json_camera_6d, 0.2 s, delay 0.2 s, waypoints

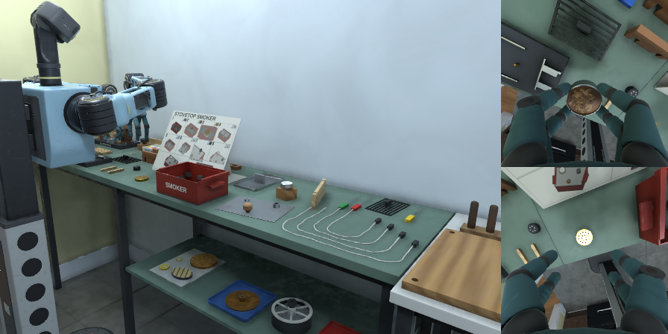R -467 -132 1661, -1 97 26, 55 22 -81, 74, tips 19 -45 131, 19 45 131, -19 45 131, -19 -45 131. L -660 -139 1904, -1 97 26, 98 6 -20, 34, tips 19 25 131, 19 -26 131, -19 -25 131, -19 23 131. Base. Camera 502, 1 -97 -26
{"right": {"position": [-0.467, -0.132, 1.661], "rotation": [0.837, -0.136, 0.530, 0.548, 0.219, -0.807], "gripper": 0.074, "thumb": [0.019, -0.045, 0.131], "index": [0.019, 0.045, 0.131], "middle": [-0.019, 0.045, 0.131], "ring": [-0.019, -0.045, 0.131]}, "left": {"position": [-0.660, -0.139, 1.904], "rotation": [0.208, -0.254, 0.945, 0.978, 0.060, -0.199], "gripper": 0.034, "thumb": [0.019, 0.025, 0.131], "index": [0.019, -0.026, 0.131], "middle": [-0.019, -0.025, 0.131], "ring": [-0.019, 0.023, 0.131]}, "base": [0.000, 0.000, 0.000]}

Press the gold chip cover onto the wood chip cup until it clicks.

{"right": {"position": [-0.467, -0.067, 1.679], "rotation": [0.837, -0.135, 0.531, 0.548, 0.222, -0.807], "gripper": 0.074, "thumb": [0.019, -0.045, 0.131], "index": [0.019, 0.045, 0.131], "middle": [-0.019, 0.045, 0.131], "ring": [-0.019, -0.045, 0.131]}, "left": {"position": [-0.660, -0.138, 1.903], "rotation": [0.208, -0.254, 0.945, 0.978, 0.060, -0.199], "gripper": 0.020, "thumb": [0.018, 0.009, 0.126], "index": [0.020, 0.000, 0.122], "middle": [-0.018, -0.001, 0.122], "ring": [-0.018, 0.000, 0.122]}, "base": [0.000, 0.000, 0.000]}
